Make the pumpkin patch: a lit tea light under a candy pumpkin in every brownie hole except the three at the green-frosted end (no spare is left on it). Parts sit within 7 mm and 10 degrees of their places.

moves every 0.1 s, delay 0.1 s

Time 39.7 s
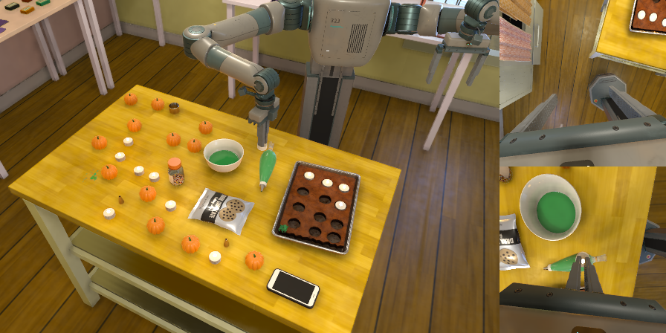C545 R519744527500600501556500583008e458674587 L680690551500600500400500507128e753648586

hold
hold
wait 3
B502500504
R499499501 B507498515
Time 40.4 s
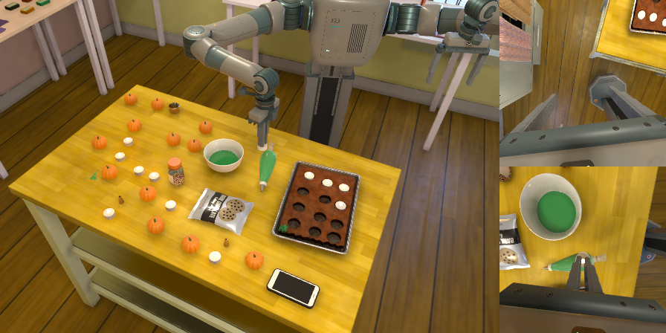C545 R519744527500600500555500583008e458674587 L680690551500600500400500507128e753648586

B515496532
B522494547
B528494558
B531493565
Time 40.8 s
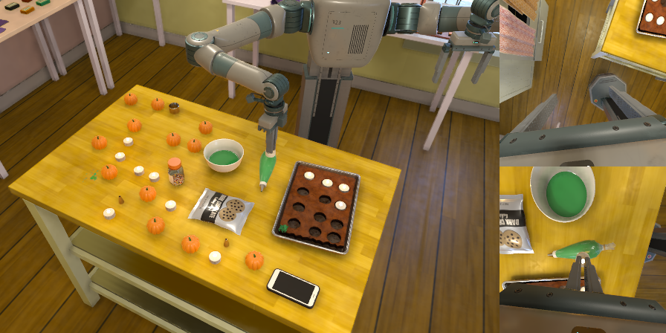C545 R531744512500600500546500589008e467674559 L690690553500600500400500496128e759648597

R501499502 B532493568
B530493566
B527495559
B522496548
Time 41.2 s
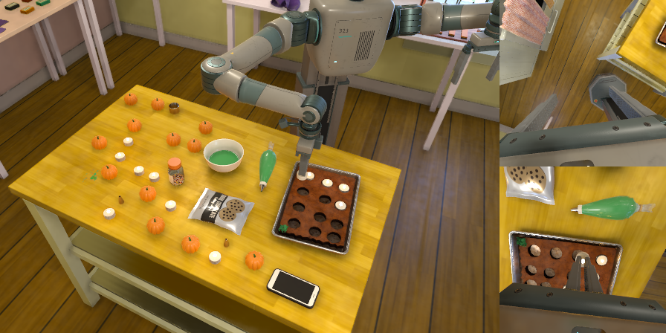C545 R556744488500600500530500595008e481674529 L705690557500600500402500478128e765648611

B515497534
B507498517
hold
hold
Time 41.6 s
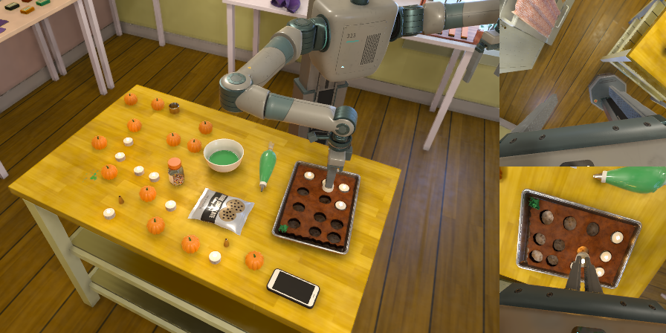C545 R574744477500600500519500598008e495674510 L714690561500600500405500468128e768648622

hold
hold
hold
hold
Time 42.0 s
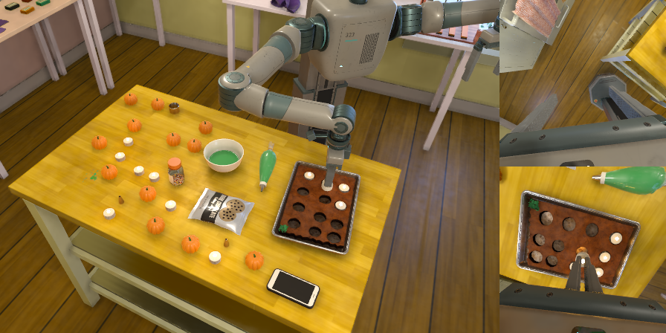C545 R573744478500600500519500598008e495674510 L714690562500600500405500468128e768648622

hold
hold
R499506501
R500514501
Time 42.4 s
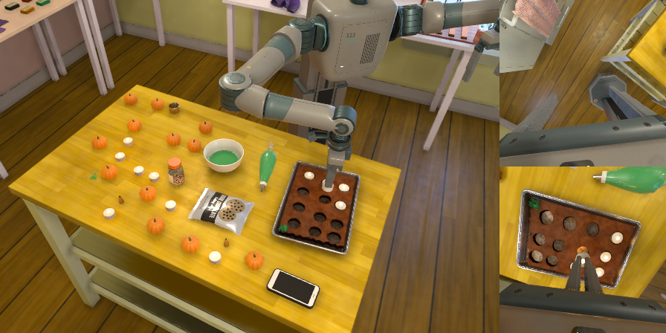C545 R573744478500600500519500598008e494674510 L714690561500600500405500468128e768648621

R501525500
R501531501
R500533501
R500530501
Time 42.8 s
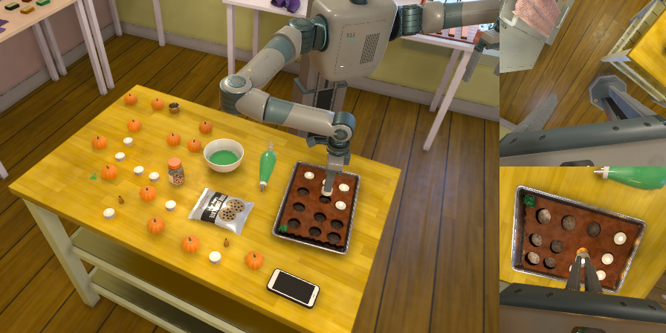C545 R574751478500600500519500598008e495677510 L714690561500600500405500468128e768648621

R499524501
R499519501
R499512501
R500507501
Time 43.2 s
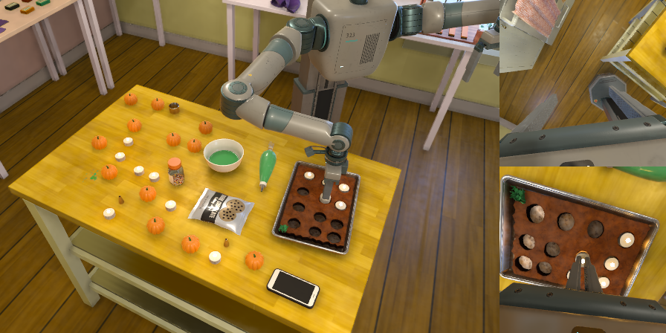C545 R574760478500600500519500598008e495681510 L714690561500600500405500468128e768648621

R500504501
R500502501500500500514
hold
hold
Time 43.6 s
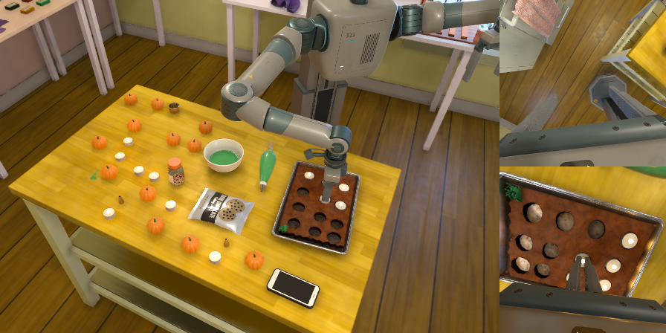C545 R574762478500600500519500598020e496683510 L714690561500600500405500468128e768648621

hold
R500497501
R499490501
R497481502
R487471504
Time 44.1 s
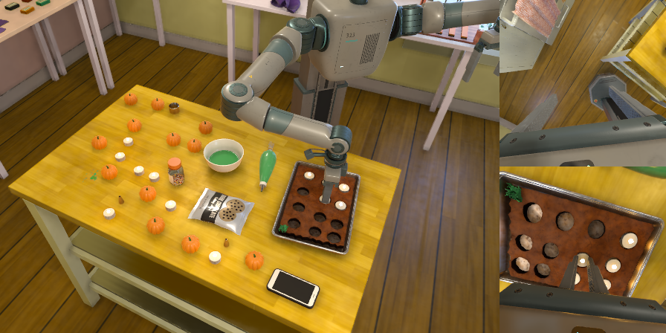C545 R574761478500600500519500598022e496682510 L714690561500600500405500468128e768648621

R474465506500500500503
R458463509e466481523 Le500500499
R447466512e458482531
R439471514500500500500
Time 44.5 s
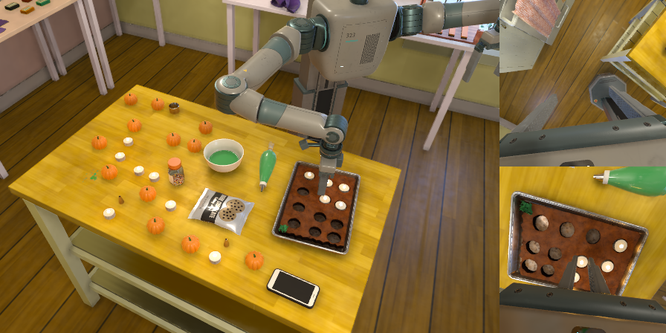C545 R567751479500600500519500598025e489678514 L714690561500600500405500468128e768648622

R435475515
R434478515
R433480515
R432483515
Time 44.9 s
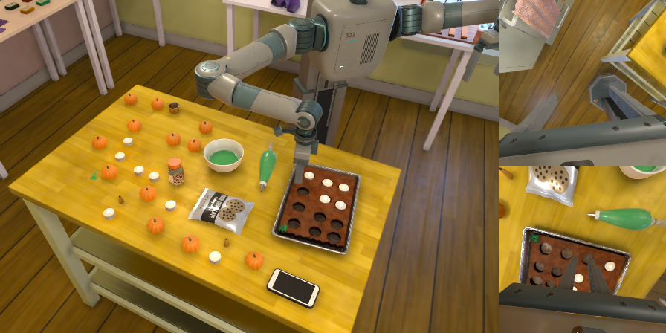C545 R546742483500600500519500598025e473673528 L714690561500600500405500468128e768648622

R432485516
R431487516
R431488516
R431489515
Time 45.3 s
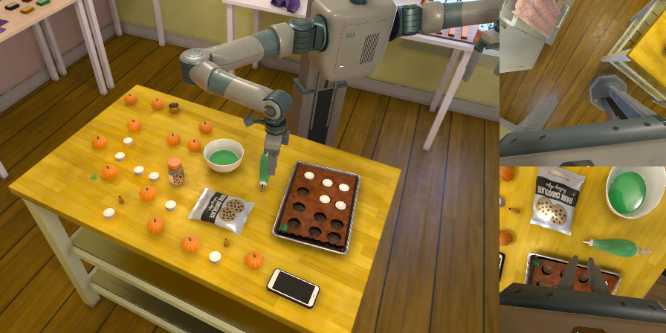C545 R523737488501600500519500598025e460673545 L714690561500600500405500468128e768648622

R431490515
R431491516
R431492516
R431494516e486503542 Le500500499
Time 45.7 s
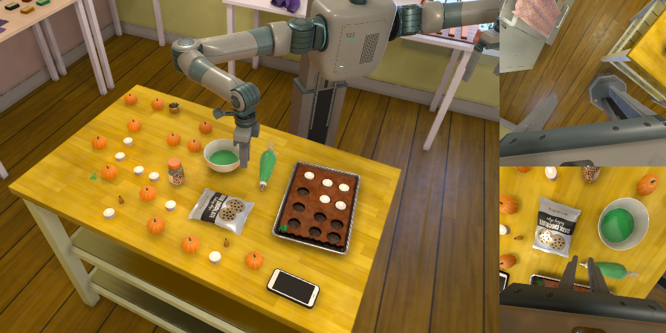C545 R500734492501600500519500598025e451672562 L713690561500600500405500468128e768648621

R431495516
R431497516
R431498516
R431499516
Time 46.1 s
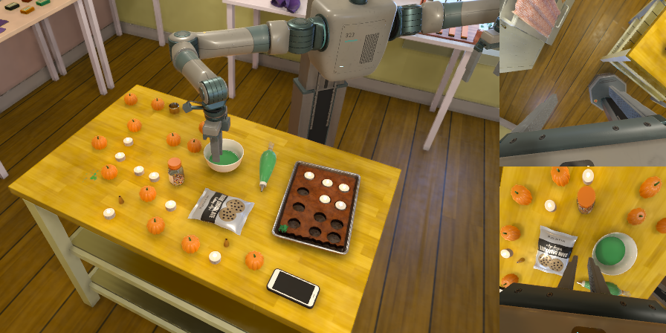C545 R477733497501600500519500598025e447673577 L713690561500600500405500468128e768648621

R431500516e497501525
R431503516e498502521
R431505516e498503517
R432507515e499503513
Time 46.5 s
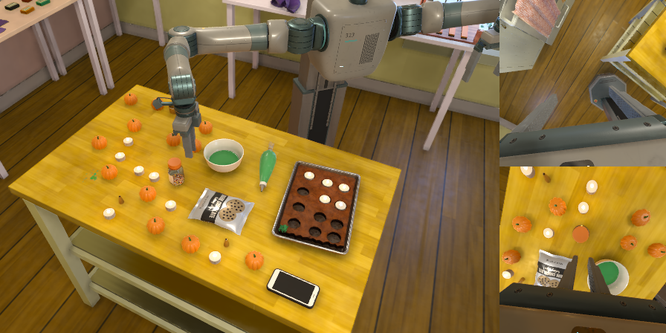C545 R453733502501600500519500598025e445673586 L713690561500600500405500468128e768648621

R432510515
R433513515
R434518515
R436524515
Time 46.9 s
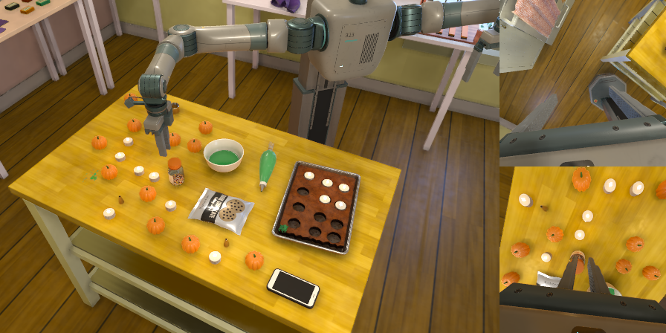C545 R430736506501600500519500598025e445674590 L713690561500600500405500468128e768648621

R440530514e501503491
R450536512e502505488
R462539508e502506486
R476536505
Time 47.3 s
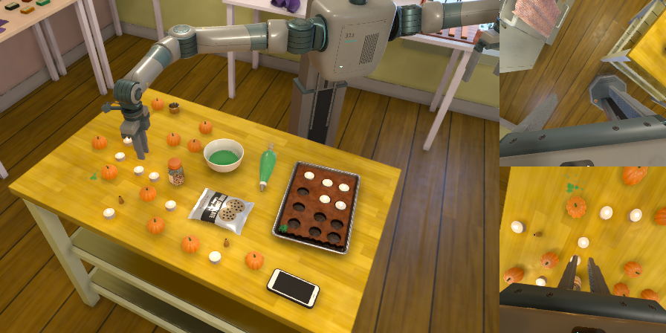C545 R410746511501600500519499598025e445675588 L713690561500600500405500468128e768649621

R487529503
R495518502
hold
hold
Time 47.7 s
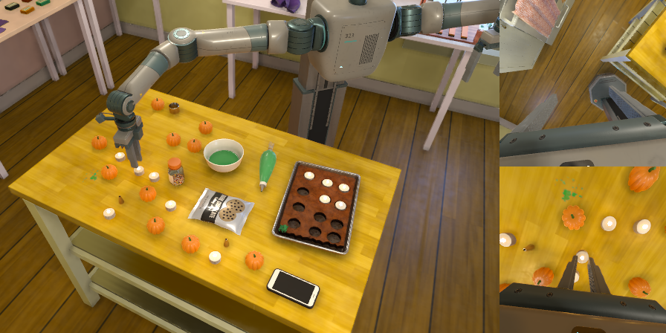C545 R403757512500600500519500598025e445676584 L713690561500600500405500468128e768649621

hold
hold
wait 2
R502498501
R503498501
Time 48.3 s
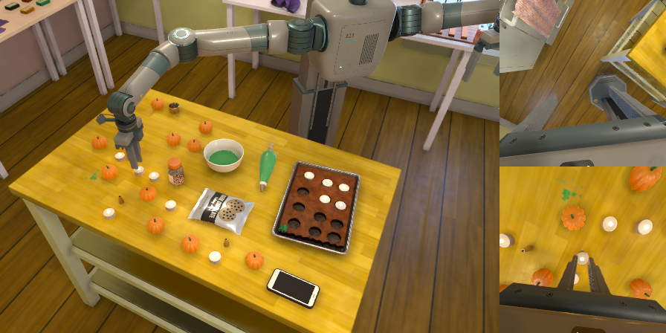C545 R403758512500600500519500598025e445676584 L713690561500600500405500468128e768649621

hold
hold
hold
R500506501
R500513500
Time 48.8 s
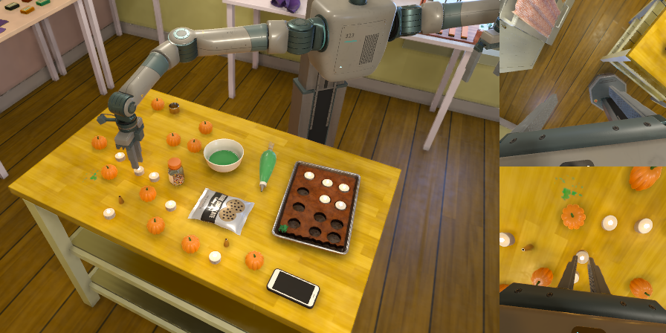C545 R404758512500600500519500598025e445676585 L713690561500600500405500468128e768649621

R501515500
R501512501
hold
R500502502
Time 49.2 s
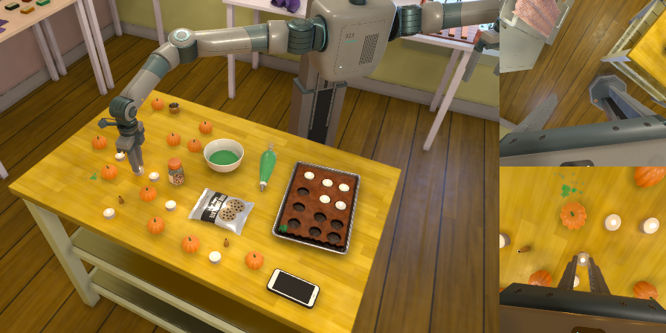C545 R404762511500600500519500598025e446676583 L713690561500600500405500468128e768649621

hold
R500499501500500500482
hold
hold
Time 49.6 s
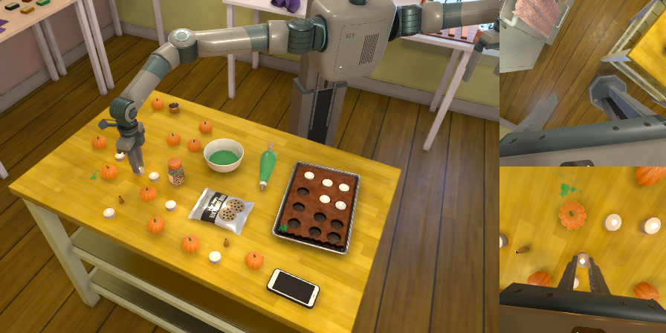C545 R404763512500600500519500598014e446676583 L713690561500600500405500468128e768649621

hold
R501497502
R502490502
R504480503
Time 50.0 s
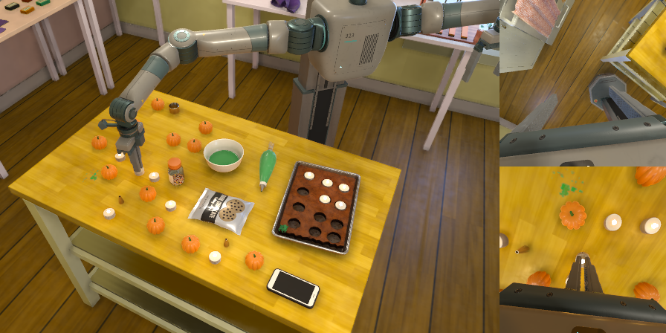C545 R404762512500600500519500598008e446676583 L713690561500600500405500468128e768649621

R513468505e498499517
R524461509e497498527
R540459512e497499535
R552462515
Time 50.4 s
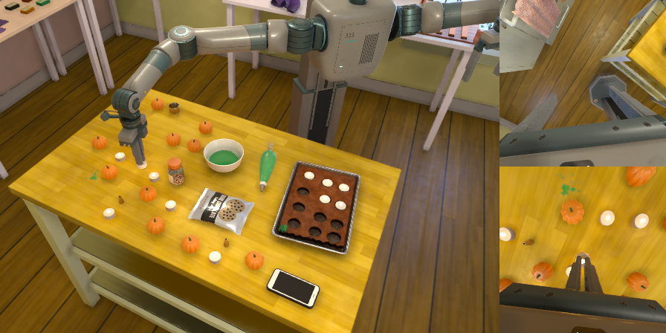C545 R409753513500600500519500598008e445675588 L713690561500600500405500468128e768648621

R561468516
R566474515 L501500501
R569479514e500498524
R571483512e500500517
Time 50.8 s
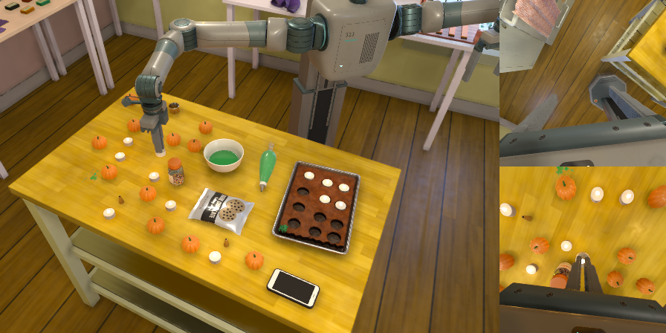C545 R428743518499600500519500598008e444674600 L713690561500600500405500468128e768648621

R573487509e500501510
R574489507e500500503
R574492504e500501494
R575494501e499501487
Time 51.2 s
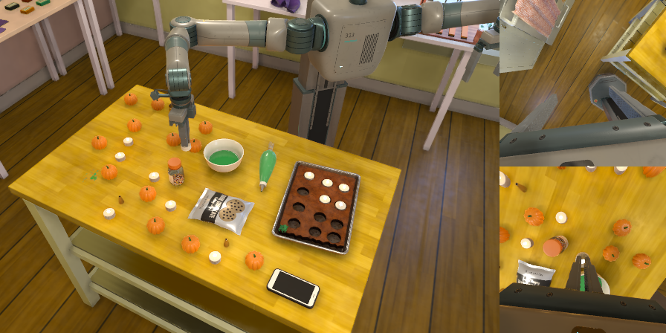C545 R455738521499600500520501598008e444674605 L713690561500600500405500468128e768648621

R575496498e500501477
R575497495e500500468
R574499492e501499461
R574500490e503498453
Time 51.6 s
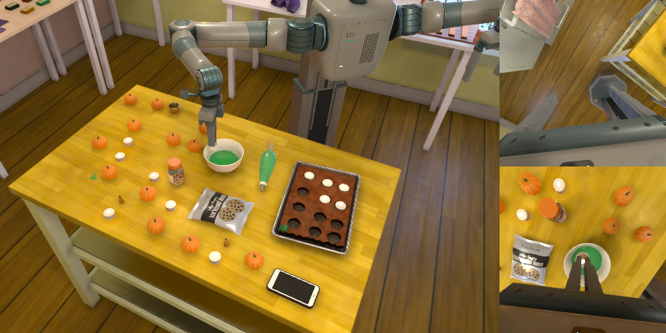C545 R476737519499600500519500598008e444674599 L713690561500600500405500468128e768648621

R573502487e505498446
R572503484
R571504481
R570505478
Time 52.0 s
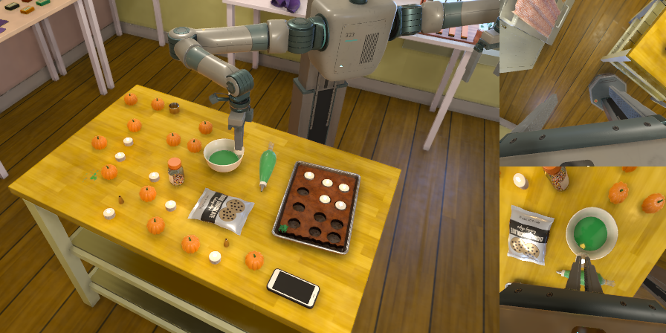C545 R500738515499600500520500598008e446673582 L714690561500600500405500468128e768648621

R568506475
R567508473
R565510471
R564511469
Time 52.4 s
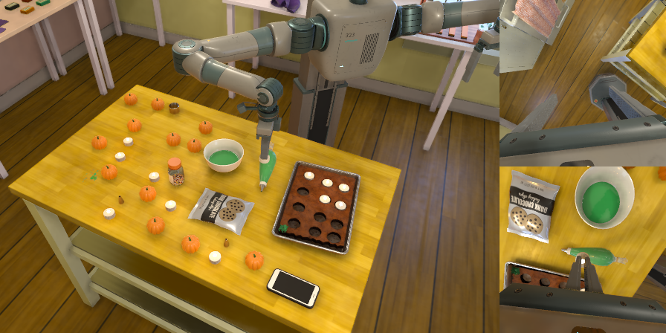C545 R523741506499600500519500598008e453673558 L714690561500600500405500468128e768648621

R562514467e542503432
R560516466e545503437
R554519467e544505445
R547521470e539506455
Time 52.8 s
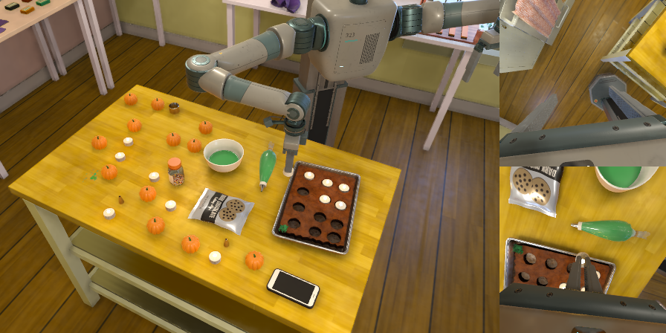C545 R544746495500600501520499598008e466674536 L714690561500600500405500468128e768648621

R533522478e531510468
R521520486e522509479
R510514493
hold
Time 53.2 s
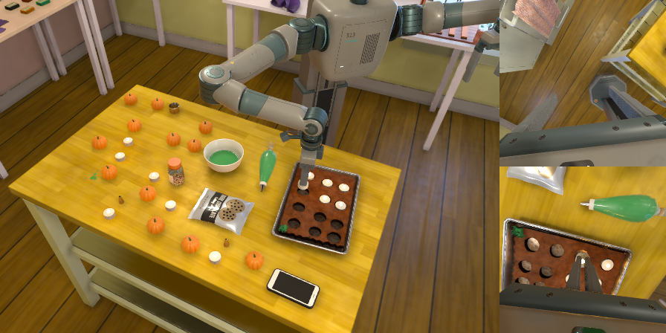C545 R555753487500600501519499598008e478676523 L714690561500600500405500468128e768648622

hold
R500500501
hold
hold
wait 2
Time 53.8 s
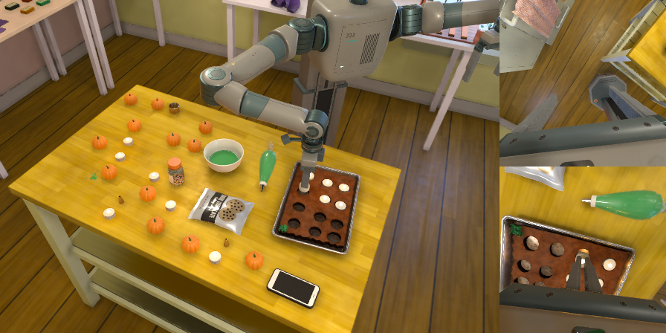C545 R555754487500600500519500598008e479677522 L714690561500600500405500468128e768648622

R499499501
hold
R499499501
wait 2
R499507502
R499514501
R499519501
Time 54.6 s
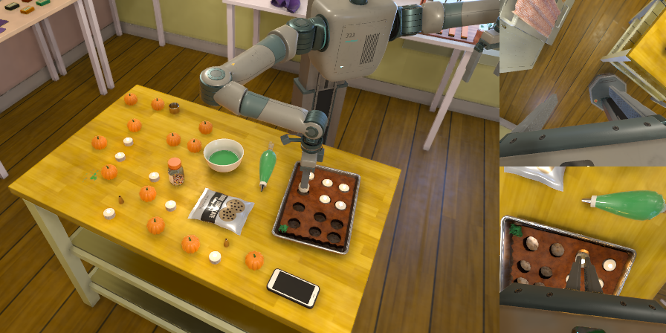C545 R555756487500600500519500598008e478678523 L714690561500600500405500468128e768648621

R500517501
R500512501
R500507501
R500504501
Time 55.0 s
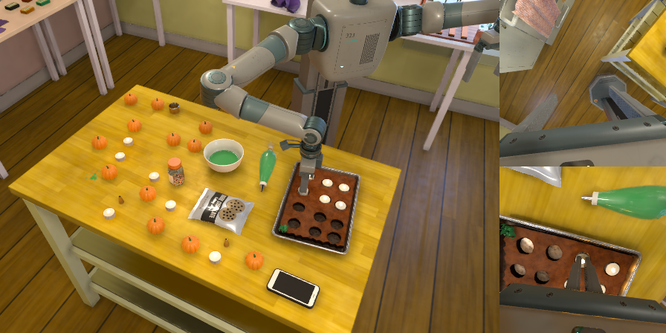C545 R555761487500600500519500598008e479680522 L714690561500600500405500468128e768648621

R500502501499500500514
hold
hold
R500499501500500500500
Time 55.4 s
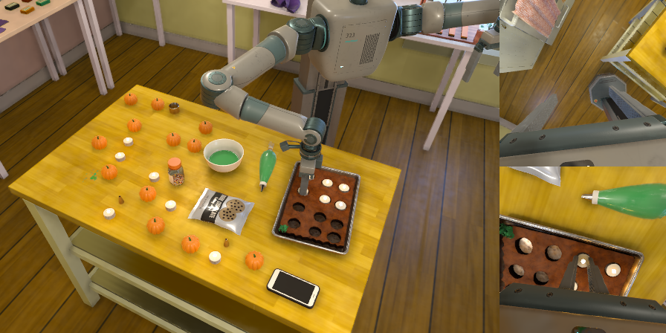C545 R555762487500600500519500598022e479680522 L714690561500600500405500468128e768648621

R499498501
R499491501
R496482502
R485473503
R471468506500500500503
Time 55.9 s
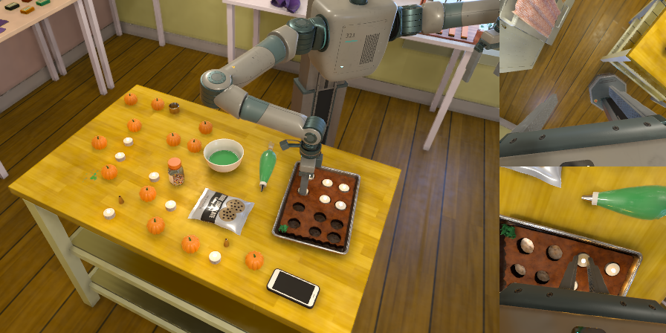C545 R554759487500600500519500598022e477679524 L714690561500600500405500468128e768648622

R457466507
R447466509
R441468509
R438470509
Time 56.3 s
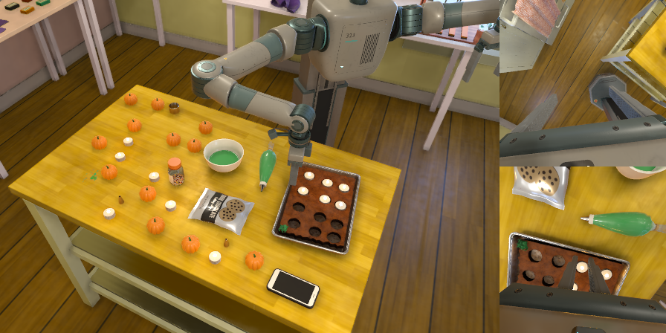C545 R543749488500600499519500598025e469676532 L714690561500600500405500468128e768648622

R437472509
R437473510
R436475510
R436476510
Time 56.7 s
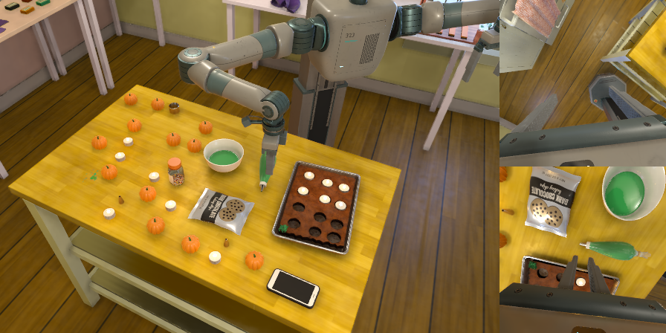C545 R522740491501600500519500598025e458673548 L714690561500600500405500468128e768648621

R434478510
R434480510
R434482511
R434483510e489503535 Le500500499
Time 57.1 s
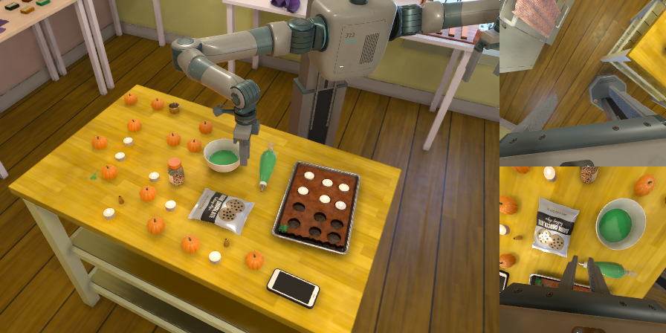C545 R500733494501600500519500598025e451672563 L714690561500600500405500468128e768648621

R433485511
R433488510
R432491511
R432493511
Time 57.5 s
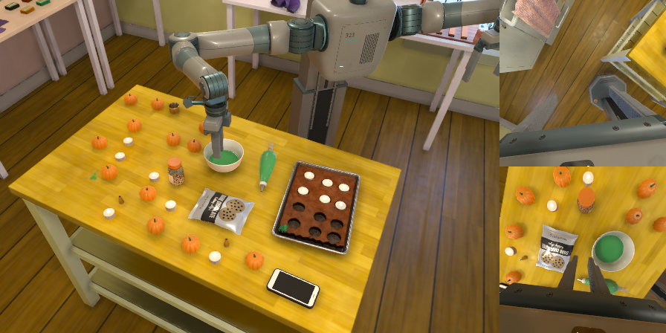C545 R478728497501600500519500598025e447673575 L713690561500600500405500468128e768648621

R432496511
R433500510e497503516 Le500500499
R433505510e498504512
R434512510
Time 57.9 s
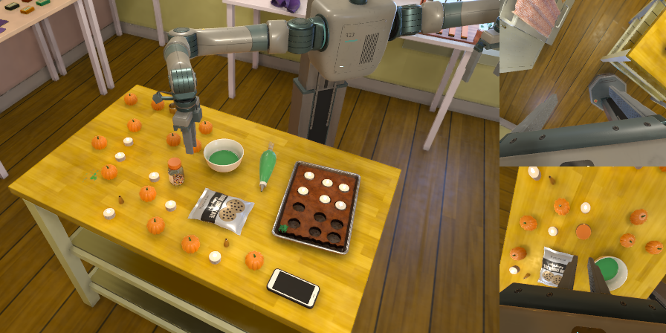C545 R455726499501600500519500598025e446673583 L713690561500600500405500468128e768648621

R436520510
R440529509
R447538508
R456547507e501503497
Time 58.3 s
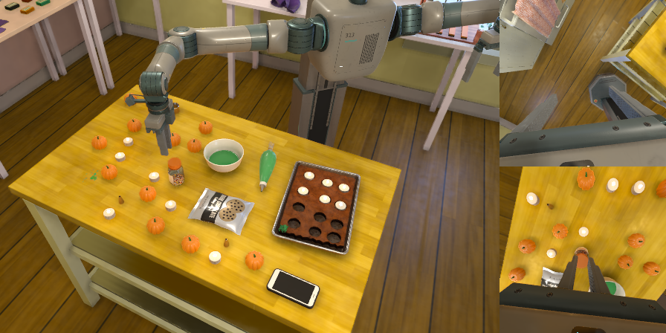C545 R433732502501600500519500598025e445674586 L713690561500600500405500468128e768648621

R468551505e501504495
R479551504e501505494
R489542503e501503494
R495532502e501503495
